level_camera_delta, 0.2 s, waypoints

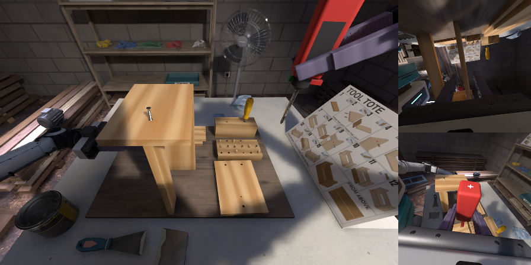R 176 91 266, -77 57 28, 34 0 94, 42. L -202 353 347, 100 0 0, 0 0 100, 50. Base. Head 0 43. Camera 529, 0 68 73, 100 0 0

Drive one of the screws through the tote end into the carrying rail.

R500499500500500500490 B500500500 E501500
